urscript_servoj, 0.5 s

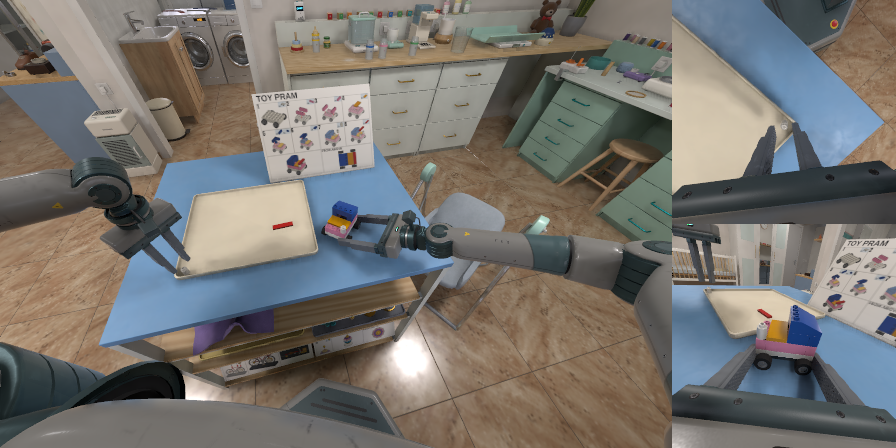R joints 70 35 -104 103 -29 0 -84, 594 68 821, 25 91 -34, 96 -26 0, 95. L joints 88 92 -98 132 -97 82 -65, 366 479 858, 0 0 -100, -96 27 0, 30. Torso joints 657. Base. Head 12 49. Camera 130 17 1379, 64 13 -75, 20 -98 0
servoj([1.2229, 0.6104, -1.8151, 1.8002, -0.5117, 0.0054, -1.4636]) # right
rq_move(66) # right
servoj([1.5411, 1.6020, -1.7187, 2.3009, -1.6956, 1.4378, -1.1340]) # left
rq_move(196) # left
set_torso([0.657])
set_base([0.000, 0.000, 0.0000])
set_head([0.2018, 0.8507])

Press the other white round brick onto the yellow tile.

servoj([1.2253, 0.6087, -1.8192, 1.8008, -0.5111, 0.0002, -1.4630]) # right
rq_move(86) # right
servoj([1.4862, 1.5876, -1.7551, 2.2828, -1.7543, 1.3670, -1.1269]) # left
set_base([0.000, 0.000, -0.0003])
